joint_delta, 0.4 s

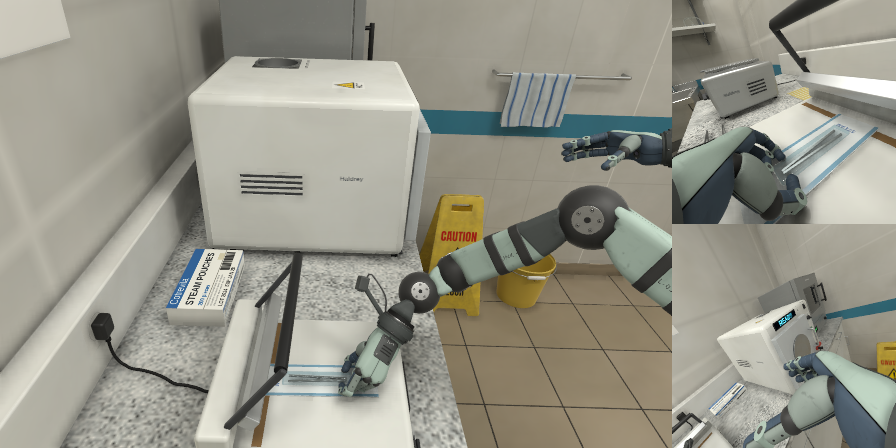R joints 152 26 85 131 69 17 85, 433 18 397, 48 81 -32, 85 -53 -7, 81, tips 13 -10 103, 18 89 104, 3 90 105, -11 90 102. L joints 116 -2 -19 79 35 -26 114, 570 479 66, 48 34 -81, 58 -81 0, 13, tips 15 -22 90, 14 -57 92, 5 -38 53, -9 -36 47. Torso joints 746. Camera 216 860 690, 61 -61 -51, -70 -72 3

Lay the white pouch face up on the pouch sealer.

L499499500496501497500488t500498500i500503499m500500500r500500501
